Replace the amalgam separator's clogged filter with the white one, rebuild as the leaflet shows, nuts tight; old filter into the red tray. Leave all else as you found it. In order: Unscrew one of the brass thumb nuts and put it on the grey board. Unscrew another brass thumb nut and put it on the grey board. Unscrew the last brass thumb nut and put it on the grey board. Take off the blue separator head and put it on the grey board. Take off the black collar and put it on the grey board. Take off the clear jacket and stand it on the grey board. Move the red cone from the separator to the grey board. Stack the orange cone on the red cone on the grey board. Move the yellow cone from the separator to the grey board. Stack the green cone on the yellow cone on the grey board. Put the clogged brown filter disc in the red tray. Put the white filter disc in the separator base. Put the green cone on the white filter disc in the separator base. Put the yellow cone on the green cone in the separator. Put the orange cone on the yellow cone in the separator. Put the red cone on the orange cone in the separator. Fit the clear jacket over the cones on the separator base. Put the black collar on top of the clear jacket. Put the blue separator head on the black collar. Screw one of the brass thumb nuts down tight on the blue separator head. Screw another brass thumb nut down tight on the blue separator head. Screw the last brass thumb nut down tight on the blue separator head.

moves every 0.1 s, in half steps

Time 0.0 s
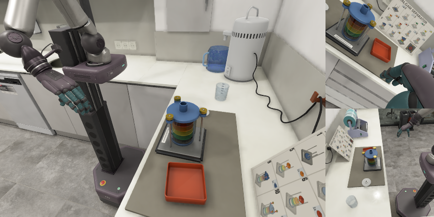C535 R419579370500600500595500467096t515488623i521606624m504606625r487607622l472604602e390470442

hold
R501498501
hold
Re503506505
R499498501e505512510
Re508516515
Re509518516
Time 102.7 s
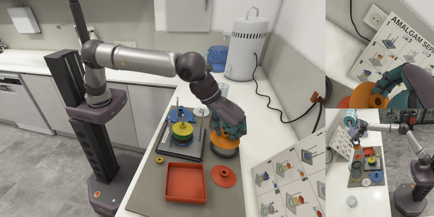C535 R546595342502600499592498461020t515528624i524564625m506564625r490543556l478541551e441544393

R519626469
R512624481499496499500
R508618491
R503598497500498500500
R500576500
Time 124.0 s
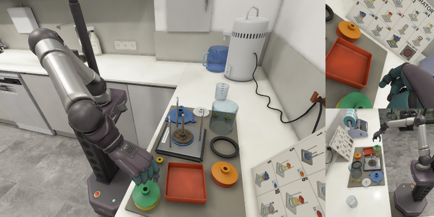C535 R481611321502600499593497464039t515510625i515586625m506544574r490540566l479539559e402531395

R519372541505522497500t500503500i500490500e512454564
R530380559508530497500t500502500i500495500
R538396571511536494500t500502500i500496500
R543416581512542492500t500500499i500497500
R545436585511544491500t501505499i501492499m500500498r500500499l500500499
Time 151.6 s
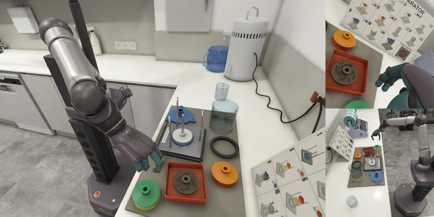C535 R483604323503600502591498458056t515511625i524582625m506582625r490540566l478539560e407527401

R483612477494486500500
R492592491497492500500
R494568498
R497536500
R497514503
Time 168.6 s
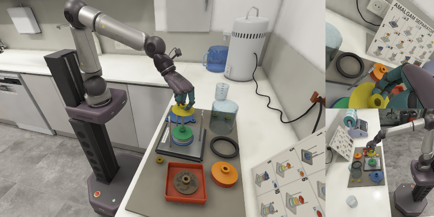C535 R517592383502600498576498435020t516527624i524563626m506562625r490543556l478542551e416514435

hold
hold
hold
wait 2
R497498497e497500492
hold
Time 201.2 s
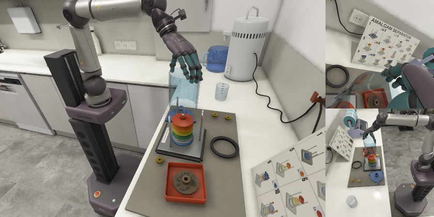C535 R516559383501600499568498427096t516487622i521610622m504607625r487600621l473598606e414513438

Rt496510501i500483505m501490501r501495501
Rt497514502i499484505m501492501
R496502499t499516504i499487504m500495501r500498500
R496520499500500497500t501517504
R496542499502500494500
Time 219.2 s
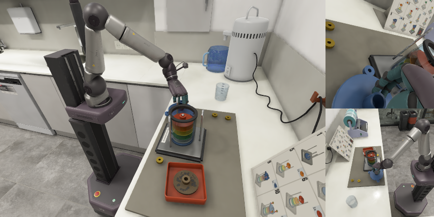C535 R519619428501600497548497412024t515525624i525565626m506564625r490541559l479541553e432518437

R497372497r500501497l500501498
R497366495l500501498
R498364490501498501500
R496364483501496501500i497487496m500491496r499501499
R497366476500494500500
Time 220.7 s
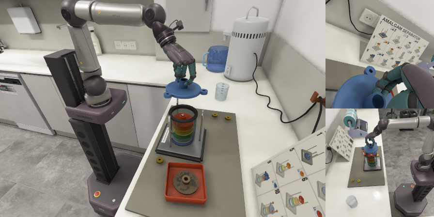C535 R517570387502600499574498433024t515525624i524565626m506564625r490542556l478542551e412513439

R495574458
R495558482
R496532496500498500500
hold
R497502500
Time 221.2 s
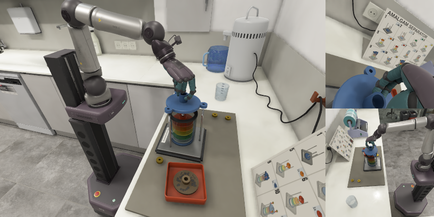C535 R516580383502600499576498435024t515525624i524565626m506564625r490542556l478542551e413514436

hold
hold
R499510499500496500500
R499520499499492499500
R499526499
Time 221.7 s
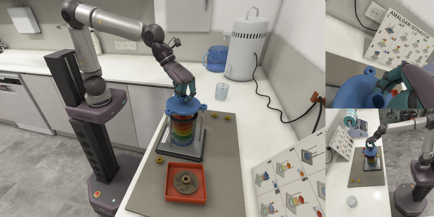C535 R517583382502600498578497437024t515525624i524565626m506564625r490542556l478542551e413514435

R500520500500496500500
R499512501
hold
hold
hold
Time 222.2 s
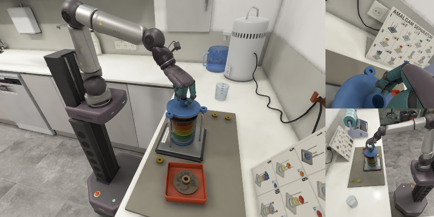C535 R517585383502600499578498438024t515525624i524565626m506564625r490542556l478542551e414514435

hold
R497504500
R497512500
R497518500
R497520500
R497520500
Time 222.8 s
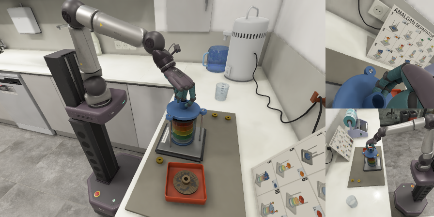C535 R517588383502600499578498438024t515525624i524565626m506564625r490542556l478542551e415514434

R497518500
R497512500
hold
hold
hold
R497498500500498500500t500512497i499493498m500496498
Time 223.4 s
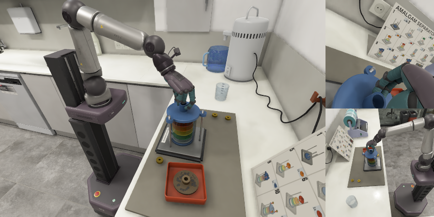C535 R517591383502600499578498438024t515525624i524565626m506564625r490542556l478542551e415514434

Rt500501500i500499500m500499500
Rt500498500i500502500m500502500
R497494500t500496500i500504500m500504500
R497478500t500491500i500513500m500512500r500499502l500499501
R497454500t500486499i500517499m500517500l500500503
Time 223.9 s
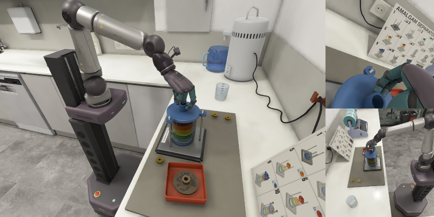C535 R517590383502600499579498439035t515520625i524571626m506570625r490542557l478542551e415514434

R499422501t500491500i500512499m500512500r500499506l500499504
R503402505500496500500t500496500i500505499r500499504l501497504
R521404521500484500500l501498505
R539424537500470500500t500501500i500499500r500500502
R554450551500458500500r500500502
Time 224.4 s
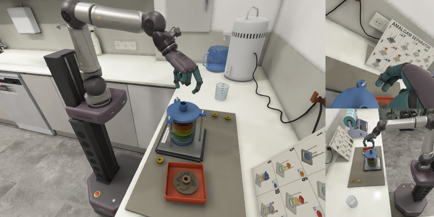C535 R520572386502600499584498445056t515511624i524583625m506582625r490540562l478539558e414514435

R558468555500454500500r500500502l500500502
R560482556501454499500r500500502
R558488555501454499500r500500502
R558492555501454499500l501500500
R558494555501454499500
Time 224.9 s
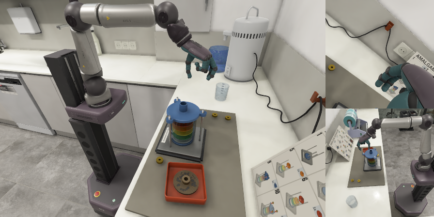C535 R534567398502600499597498477055t515511624i524582625m506582625r490540565l478539560e420517427

R560496556500454500500e547528448
R558500555500454500500e551532449
R558508555501454499500
R558518555501454499500
R560530556501454499500
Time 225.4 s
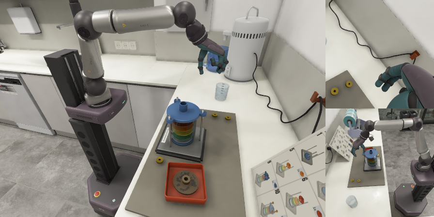C535 R546568409502600500600498509055t515511624i524582625m506582625r490540566l479539560e432524417

R558544555500454500500
R557566553500456500500
R554586551501458499500
R546606544501464499500
R537618533500470497500
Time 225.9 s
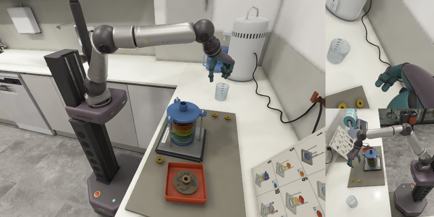C535 R560584421502600502590498544055t515511624i524582625m506582625r490540566l479539560e448535410

R526626525499478499500
R517628517499484499500
R509630511
R503630505501496499500
R500626503
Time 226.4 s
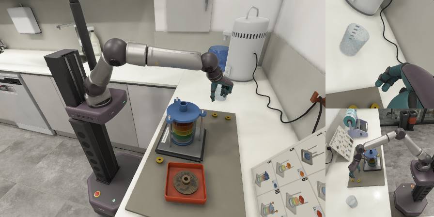C535 R565612425502600501584498555055t515511624i524582625m506582625r490540566l479539560e455546405

R497614500
R497590500500500500500e517542478
R497564500e512532484
R497534500
hold
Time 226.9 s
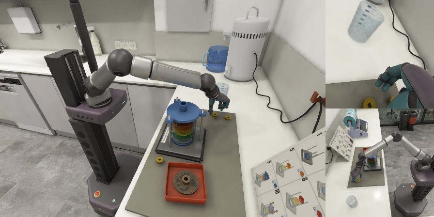C535 R565631426502600502584497555055t515511624i524582625m506582625r490540566l479539560e458553400

hold
hold
R497508500t500505500i500495500m500495500
R497516500
R497522500t500505500i500495500m500495500
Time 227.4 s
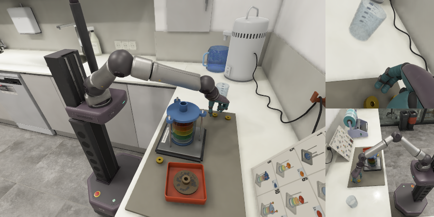C535 R565634425502600502584497555047t515515624i524577625m506577625r490540566l479539560e459554400

R497520500t500504500i500495500m500495500
R497518500t500504500i500495500m500495500
R497514500t500504500i500495500m500495500
R497508500t500504500i500495500m500495500
Rt500504500i500495500m500495500
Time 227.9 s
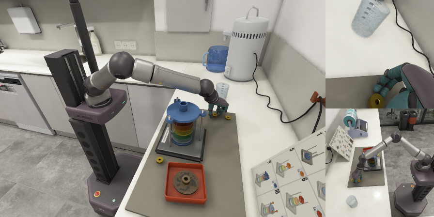C535 R565637425502600502584497555034t515520625i524570625m506570625r490540566l479539560e459555399

Rt500505500i500495500m500495500
Rt500505500i500495500m500495500
Rt500506500i500495500m500495500
Rt500507500i500495500m500495500
Rt500507499i500495500m500495500
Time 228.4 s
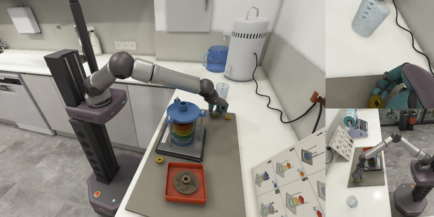C535 R564637425502600501584498555024t515523625i524562625m506562625r490540566l479539560e459555399

Rt500508499i500495500m500495500
Ri499499499m500499499
Rt500513497i499497498m500497498r500501499l500500498
Rt501518495i499495498m500495497r500500497
Rt501518495i499493498m499493497r500500497l501500497
R500498500r500500497
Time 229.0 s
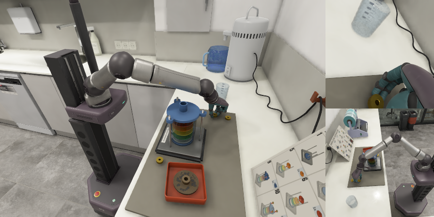C535 R564637425502600501584498555020t515526625i524562625m506562625r490540563l479539558e460555400

R499494501t501516496i498492498r500500497l501501497
R499480501m500492497r500500497
R497460500r500500497l500500498
R497428497r500501497l500500498
R496402499500498500500
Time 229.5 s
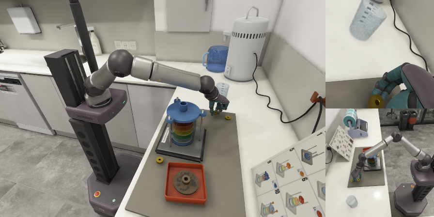C535 R565633426502600502584497555020t515526625i524562626m506562625r490540559l479540554e458553400

R491380498r500501498l500501498
R486368495500494500500
R475364489500490500500
R465364485500486500500r500501499l500501499
R449372479500480500500
